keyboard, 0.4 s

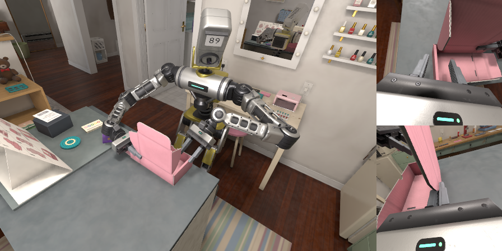R -164 609 578, 79 24 -56, -58 1 -82, 3. L 33 552 537, -58 66 -49, -66 -2 75, 50. Base. Camera 670, 4 60 80, 100 -7 0

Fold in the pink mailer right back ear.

R> x2 L> f3 w3 q10 l1
